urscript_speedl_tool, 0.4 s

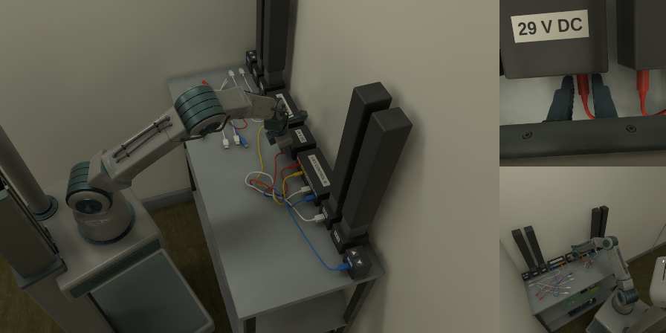R 125 1129 972, 27 96 10, 31 1 -95, 19. Base. Camera 1168, 0 78 62, 100 0 0

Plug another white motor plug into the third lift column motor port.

speedl(in_tool([-0.003, -0.098, -0.092, 0.08, 0.03, -0.33]), a=5)
rq_move(161)
set_base([0.000, 0.000, 0.000])
